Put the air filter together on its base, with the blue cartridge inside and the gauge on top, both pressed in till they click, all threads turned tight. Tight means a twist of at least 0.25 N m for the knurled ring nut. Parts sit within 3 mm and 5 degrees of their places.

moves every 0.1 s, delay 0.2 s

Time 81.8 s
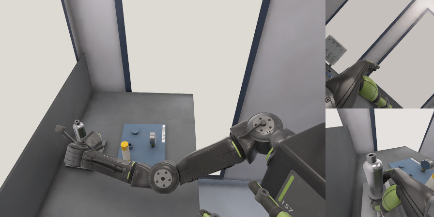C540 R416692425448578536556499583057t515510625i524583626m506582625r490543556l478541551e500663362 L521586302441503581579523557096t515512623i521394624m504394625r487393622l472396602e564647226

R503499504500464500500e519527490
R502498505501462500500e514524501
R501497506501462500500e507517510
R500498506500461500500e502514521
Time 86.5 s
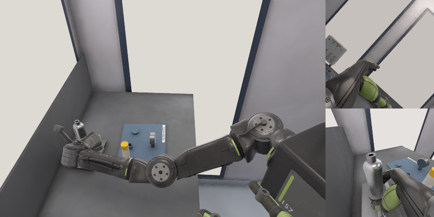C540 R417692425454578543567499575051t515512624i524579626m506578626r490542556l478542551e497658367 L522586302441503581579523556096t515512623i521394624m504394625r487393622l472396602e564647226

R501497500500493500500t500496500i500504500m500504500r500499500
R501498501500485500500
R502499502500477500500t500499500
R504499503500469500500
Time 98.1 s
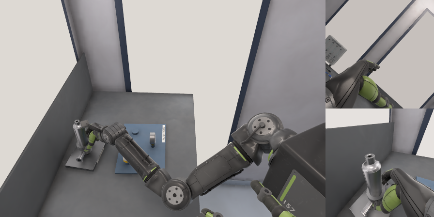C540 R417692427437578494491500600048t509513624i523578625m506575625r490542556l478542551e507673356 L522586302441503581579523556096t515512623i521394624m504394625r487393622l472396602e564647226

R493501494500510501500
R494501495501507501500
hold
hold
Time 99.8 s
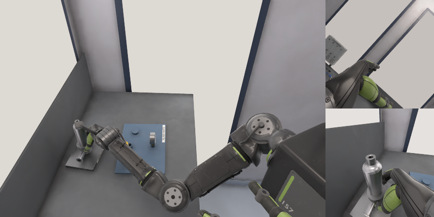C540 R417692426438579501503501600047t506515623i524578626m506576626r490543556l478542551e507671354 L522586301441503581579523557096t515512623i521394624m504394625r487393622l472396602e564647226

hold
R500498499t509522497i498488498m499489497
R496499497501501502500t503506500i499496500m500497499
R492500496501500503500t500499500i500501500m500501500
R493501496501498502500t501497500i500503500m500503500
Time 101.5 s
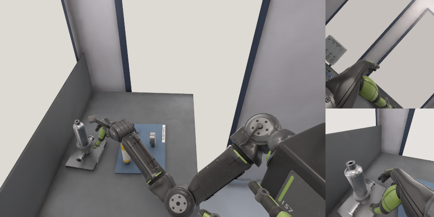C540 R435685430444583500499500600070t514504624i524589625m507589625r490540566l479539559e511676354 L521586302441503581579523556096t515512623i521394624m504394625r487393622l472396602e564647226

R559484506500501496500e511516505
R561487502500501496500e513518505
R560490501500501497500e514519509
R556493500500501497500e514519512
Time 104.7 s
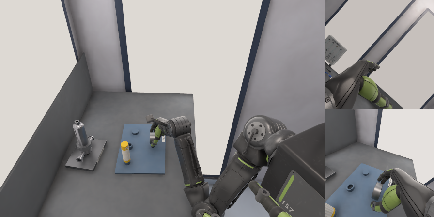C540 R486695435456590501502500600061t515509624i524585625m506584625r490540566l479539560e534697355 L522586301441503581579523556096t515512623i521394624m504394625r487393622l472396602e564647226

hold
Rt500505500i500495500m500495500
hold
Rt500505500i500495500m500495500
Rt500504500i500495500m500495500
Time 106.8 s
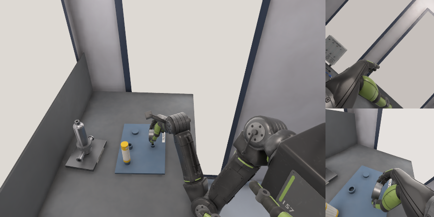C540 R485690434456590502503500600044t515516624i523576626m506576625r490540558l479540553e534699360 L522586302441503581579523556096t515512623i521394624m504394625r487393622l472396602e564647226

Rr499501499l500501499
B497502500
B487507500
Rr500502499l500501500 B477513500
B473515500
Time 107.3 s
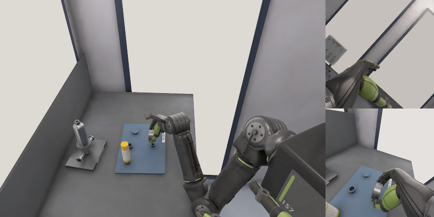C540 R486690434457590502503500600044t515516624i523576626m506576625r490542556l478541551e536698360 L522586301441503581579523557096t515512623i521394624m504394625r487393622l472396602e566647226

B480511500
hold
hold
hold
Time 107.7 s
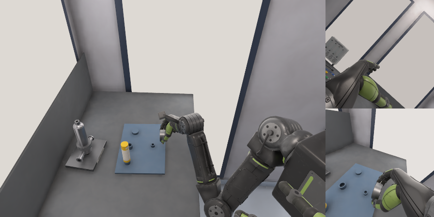C540 R500688434455589502503500600044t515516624i523576626m506576625r490543556l478542551e546699360 L537585301441502581579524557096t515512623i521394624m504394625r487393622l472396602e576647226

hold
hold
hold
hold
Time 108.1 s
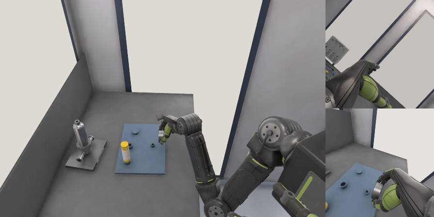C540 R495690434457590502503500600044t515516624i523576626m506576625r490543556l478542551e545698360 L531587301441503581579522556096t515512623i521394624m504394625r487393622l472396602e575647226

hold
hold
hold
R495495496501501501500e502502503
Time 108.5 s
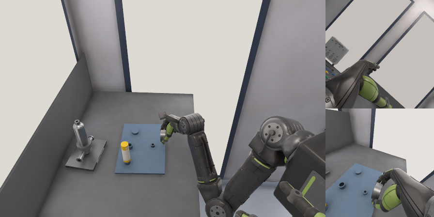C540 R497689434456590502503500600044t515516624i523576626m506576625r490543556l478542551e545698360 L534586301441503581579523556096t515512623i521394624m504394625r487393622l472396602e575647226

R489490491502503502500e504504506
R480486485503505504500e503504508 L504498500
R471482481504506505500e498502512
R462475482504505504500e483494514
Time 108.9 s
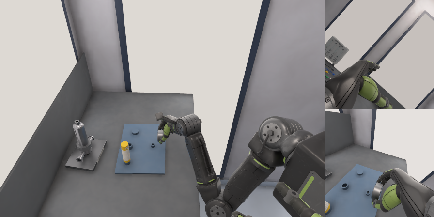C540 R493687432455589505506498600044t515516624i523576626m506576625r490543556l478542551e546700362 L533586301441503581579523557096t515512623i521394624m504394625r487393622l472396602e575647226

R457470486502503502500e467481508
R454466491e458471504
R453464494e456466503
R454463495499501500500e458462504
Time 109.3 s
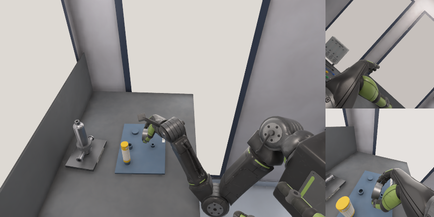C540 R475676425452587512513494599044t515516624i523576626m506576625r490543556l478542551e534693366 L533586301441503581579523557096t515512623i521394624m504394625r487393622l472396602e575647226

R455463496498501500500
R455462496498501500500
R454463496498501500500e468450499
R456465496498501500500
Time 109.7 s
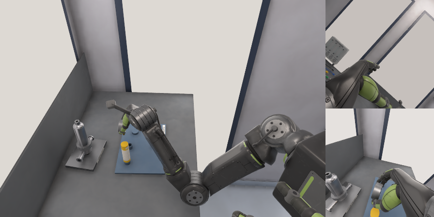C540 R454661424453587511515495599044t515516624i523576626m506576625r490543556l478542551e517674368 L533586301441503581579523557096t515512623i521394624m504394625r487393622l472396602e575646226

R460468496497501500500
R469474498497502500500
R478481498498501500500
R489489498
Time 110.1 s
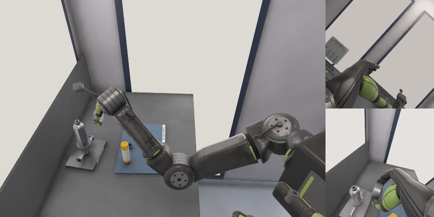C540 R435647423454589509517499599044t515516624i523576626m506576625r490543556l478542551e506653370 L533586301441503581579523557096t515512623i521394624m504394625r487393622l472396602e575646226

hold
hold
hold
Rt500518497
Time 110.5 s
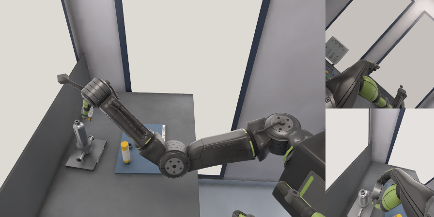C540 R431643423455589508518500598044t515516624i523576626m506576625r490543556l478542551e505648371 L533586301441503581579523556096t515512623i521394624m504394625r487393622l472396602e575646226

hold
R498499500
R491500502
R484500505499500501500
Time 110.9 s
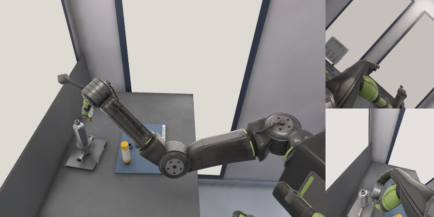C540 R431644422455589508518500598044t514516624i523575626m506576625r490543556l478542551e505648371 L533586301441503581579523556096t515512623i521394624m504394625r487393622l472396602e575646226

R478501506
R477501507499499501500
R480501505499499501500
R487502503t503518497
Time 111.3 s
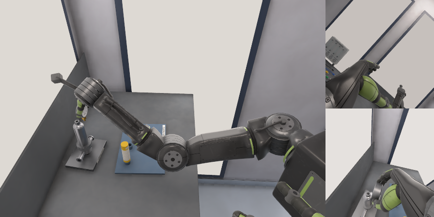C540 R422645425454589507517501598044t514516624i523575626m506576625r490543556l478542551e503640376 L533586301441503581579523557096t515512623i521394624m504394625r487393622l472396602e575646226

R495504501
R501505500
R502507499
R502506499
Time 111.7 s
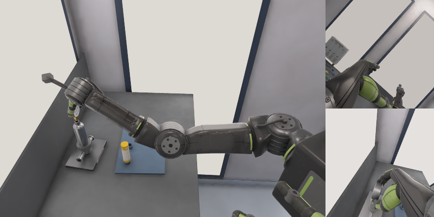C540 R417647426454588506517502599044t515516624i523575626m506576625r490543556l478542551e503637379 L533586301441503581579523556096t515512623i521394624m504394625r487393622l472396602e575646226

R502505500
R502502500
hold
R502501500
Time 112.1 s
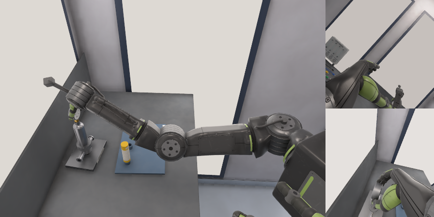C540 R417650426453588506517502599044t515516624i523575626m506575625r490543556l478542551e503639378 L533586301441503581579523557096t515512623i521394624m504394625r487393622l472396602e575646226

hold
hold
R502498500500500500500t500518497m500492498
hold
R501499500
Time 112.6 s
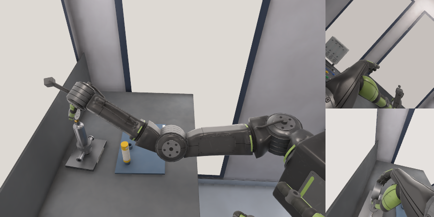C540 R417650426453588506517502599044t516516624i523575626m506575625r490543556l478542551e503639378 L533586301441503581579523557096t515512623i521394624m504394625r487393622l472396602e575646226

L502499500
R502498500
hold
hold
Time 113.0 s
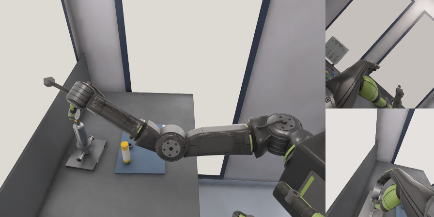C540 R417649426453588506517502599044t515516624i523575626m506575625r490543556l478542551e503639379 L533586301441503581579523556096t515512623i521394624m504394625r487393622l472396602e575646226

hold
Rt500513498i500494499m500494499
Rt500504500i500498500m500498500
Rt500499500i500501500m500501500
Rt500497500i500504500m500503500
Rt500496500i500507500m500506500
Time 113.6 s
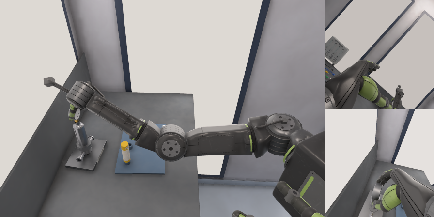C540 R417649426453588506517502599046t514514625i524576626m506576626r490543556l478542551e503639379 L533586301441503581579523556096t515512623i521394624m504394625r487393622l472396602e575646226

Rt501493500i500508500m500508500r500499502l500500503
Rt501495500r500498506l501498505
Rt500498500r500498504l501498506
R502496499500500501500t500501500r500498506
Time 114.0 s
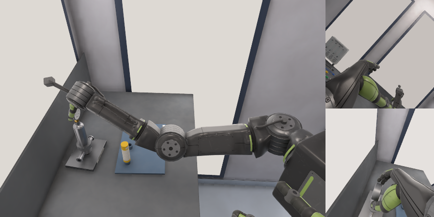C540 R417649426453588506517502599060t515508625i524584626m507584626r490542558l478541554e503639379 L533586301441503581579523556096t515512623i521394624m504394625r487393622l472396602e575646226

R500488500500500505500r500499505
R499480500501500509500l500500502
R501475498501500511500
R502476494501500511500r500500501
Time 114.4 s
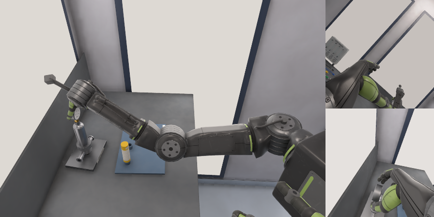C540 R416645427447585507517503599060t515509625i524585626m506585626r490540565l479540558e503639378 L533586301441503581579523556096t515512623i521394624m504394625r487393622l472396602e575646226

R502481487501500511500l500499501
R500488481501500510500
R499495482501500506500
R499502485l501500500
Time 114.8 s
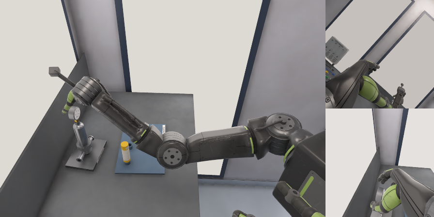C540 R415637422434575508516504599060t515509625i524585626m507585626r490540566l478539560e504643372 L533586301441503581579523556096t515512623i521394624m504394625r487393622l472396602e575646226

R501508492
R502512497
R502513500
R502514499
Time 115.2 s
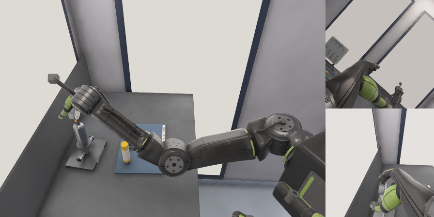C540 R414640418433574509516503599060t515509625i524585626m507584625r490540566l479539560e505646370 L533586301441503581579523557096t515512623i521394624m504394625r487393622l472396602e575646226

R501517499
R499520499
R498521500
R498521500m495499502
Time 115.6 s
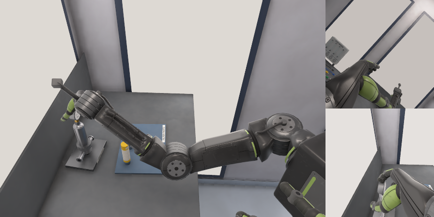C540 R415642418432572511517501599061t515509625i524585626m511585624r490540566l479539560e506650370 L534586300441503581579523557096t515512623i521394624m504394625r487393622l472396602e575647226

Rm493499503
R497520501
Rm491498503
hold
R497518501m490498504
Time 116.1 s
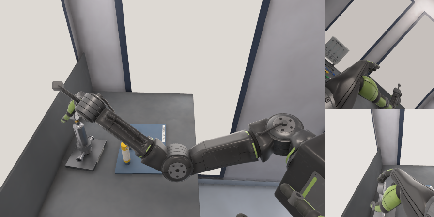C540 R415642418431572512517499599061t515509625i524585626m512585624r490540566l479539560e506651370 L534586300441503581579523557096t515512623i521394624m504394625r487393622l472396602e575647226

R497510501
R498501501m490498503
R498494502m490498502
R500489503
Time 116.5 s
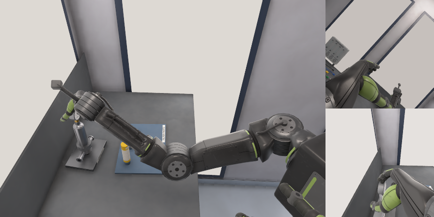C540 R415640418432573511516500599060t515509625i524585626m507584627r490540566l479539560e505648370 L533586300441503581579523557096t515512623i521394624m504394625r487393622l472396602e575647226

R504488510m494498500
R506490517m499500499
R507498519m504501498
R505508517m506502499
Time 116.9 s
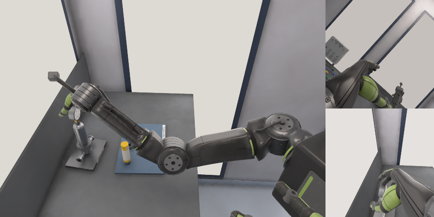C540 R415637422434574509516503599059t515509625i524585626m498582627r490540566l479539560e504644372 L533586301441503581579523556096t515512623i521394624m504394625r487393622l472396602e575646226

R503518510m505502499
R502521503m504501500
R502513499
Rm501500500
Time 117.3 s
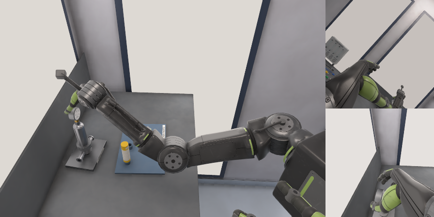C540 R416644427433574508516504599060t515509625i524585626m505585626r490540566l479539560e505649374 L533586301441503581579523556096t515512623i521394624m504394625r487393622l472396602e575646226

R502498499
hold
R502500500t500504500i500496500m500495500
R505505499
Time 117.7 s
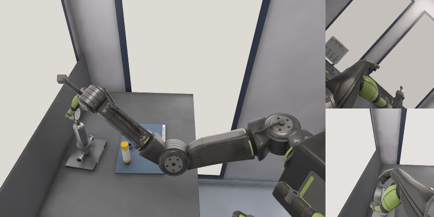C540 R416645427433574508516504599060t515509625i524585626m506584626r490540566l479539560e505650374 L533586301441503581579523557096t515512623i521394624m504394625r487393622l472396602e575646226

R507510497t500504500i500496500m500495500
R505510498t500504500i500495500m500494500
R503506499t500504500i500495500m500494500
R502503500t500504500i500495500m500494500
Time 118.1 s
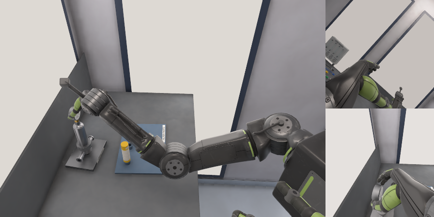C540 R417649426433574508516503599050t515514625i524580626m506578626r490540566l479539560e507654373 L533586301441503581579523556096t515512623i521394624m504394625r487393622l472396602e575646226

Rt500499500i500494500m500499500
Ri500494500
Rt499504500i500498500m500497499
Rt500511499i499497499m500494498r500500498l500500498
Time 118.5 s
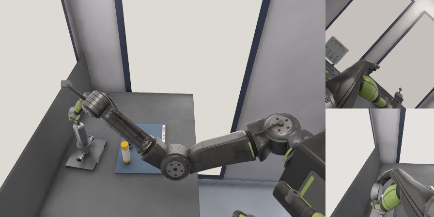C540 R417650426433574508516504599047t516513625i524574626m506576626r490540566l479539560e507655373 L533586301441503581579523556096t515512623i521394624m504394625r487393622l472396602e575646226

R501497498t500516498i499495499m500492498r500500497
R501496499t501516497i499493498l501500497
R502495499m500492498r500500497
Rr500500497l501500498
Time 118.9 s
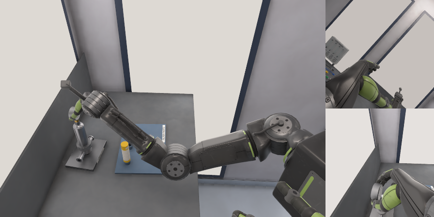C540 R417650426434574508516504599044t515516625i523574626m506575626r490540563l479539557e507655373 L533586301441503581579523556096t515512623i521394624m504394625r487393622l472396602e575646226

Rr500500497l500500498
Rr500500497l500500498
hold
R502496499t501510499i500495499m500494498l500500499
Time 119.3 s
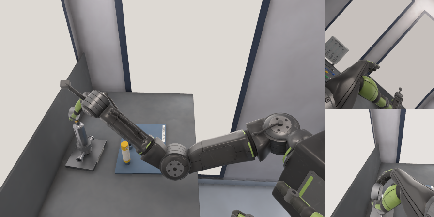C540 R417650426434574508517504599044t515516624i523574625m506575626r490540559l479539554e507655373 L533586301441503581579523556096t515512623i521394624m504394625r487393622l472396602e575646226

R502498499t500503500i500499500m500498500r500500501l500500501
R502500499t500499500i500501500m500501500
R503501499t500497500i500503500m500503500
R506501499t500495500i500506500m500506500
R512500499t500485500i500517500m500518499r500500502l500500502
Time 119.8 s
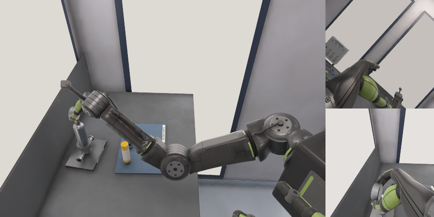C540 R417650426433574509516503599048t515514624i524576625m506577626r490540560l479539555e507655373 L533586301441503581579523557096t515512623i521394624m504394625r487393622l472396602e575646226

R517500498t500489500i500514500m500514500l500500503
R518503499500498500500i500508500r500500502
R515507500500496500500t500499500m500501500r500500502
R514520503500492499500r500500502l500500502
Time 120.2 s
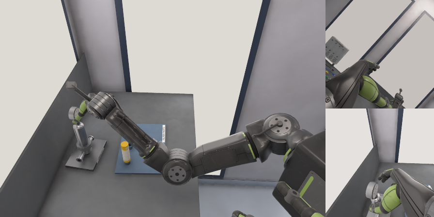C540 R423651426433574508515503599075t515502624i524591626m506592626r491540562l478539557e509661371 L533586301441503581579523557096t515512623i521394624m504394625r487393622l472396602e575646226

R515533506501487498500r500500502
R514546509502482498500
R511553510502478498500r500500502
R504553510502477498500
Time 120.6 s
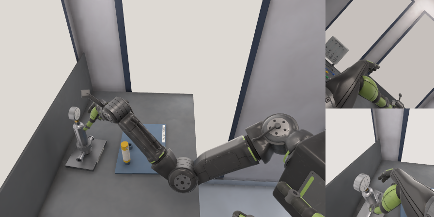C540 R428665427434575496496502600075t515502625i524591626m506592626r491540565l478539559e516674373 L533586301441503581579523556096t515512623i521394624m504394625r487393622l472396602e575646226

R499547510502478499500
R499536509501482499500
R501524506501488499500
R501510503
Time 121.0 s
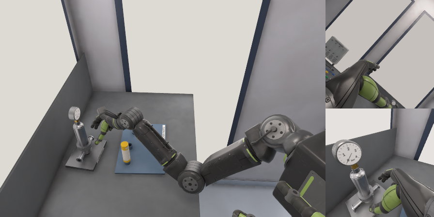C540 R429686431440577478465500594075t515502625i524591626m506592626r491540566l478539559e524685381 L533586301441503581579523556096t515512623i521394624m504394625r487393622l472396602e575646226

R501501500500499500500
hold
hold
R495501496500500500500t500501500i500501500
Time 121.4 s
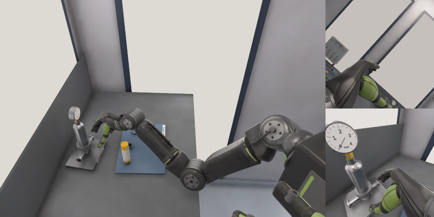C540 R429689432442577475460499592075t515502625i524591626m506592626r491540566l478539559e525686383 L533586301441503581579523556096t515512623i521394624m504394625r487393622l472396602e575647226

R487504493t500504500i500499500m500498500r500501499
R482505491i500497500m500497500r500501500
R480504490t500504500i500498500
R482503490t500501500i500498500
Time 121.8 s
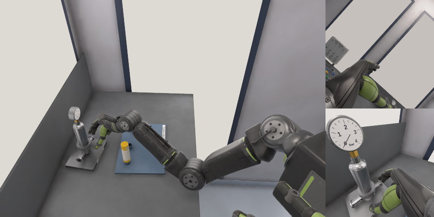C540 R423691430442578475460500592071t515505625i524590626m506590626r491540566l478539559e523684382 L533586301441503581579523557096t515512623i521394624m504394625r487393622l472396602e575647226

R486501492t500504500i500498500m500497500r500500499
R493499496t500499500i500501500m500500499r499500500
Ri500500499
Ri500500499m500501500
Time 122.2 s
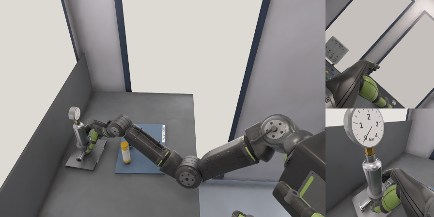C540 R417692427442578475460500592065t515507625i524588626m506587625r490540566l478539559e520680382 L533586301441503581579523557096t515512623i521394624m504394625r487393622l472396602e575646226

Ri500499500
Rt500504500i500493501m500495501
Rm500495500
Ri500495500m500495500
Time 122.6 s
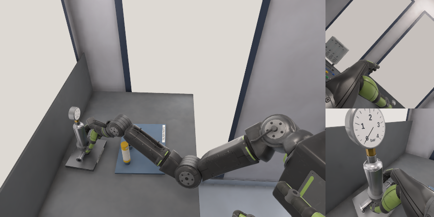C540 R417692427442578475461500592066t515506625i524587625m506588625r490540566l478539559e520680382 L533586301441503581579523556096t515512623i521394624m504394625r487393622l472396602e575646226

Rt500504500i500496500m500495500
Ri500496500m500495500
Rt500504500i500500499m500495500
Rt500504500i500501500m500498500
